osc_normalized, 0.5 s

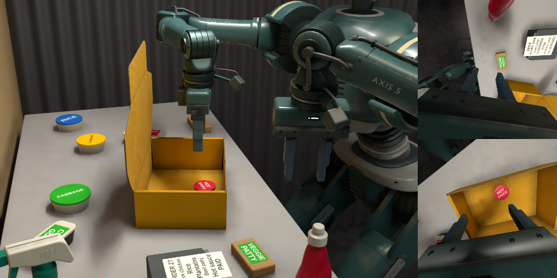R 373 -75 124, 0 1 -100, 44 90 1, 91. L 339 287 202, -2 -6 -100, 90 -44 1, 40. Base. Camera 768 888 577, -36 -84 -40, -92 40 0

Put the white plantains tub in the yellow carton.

[-0.136, -0.739, 0.166, -0.047, -0.035, -0.212, -0.84, 0.000, 0.000, 0.000, 0.000, 0.000, 0.000, 0.27, 0.000, 0.000, 0.000]
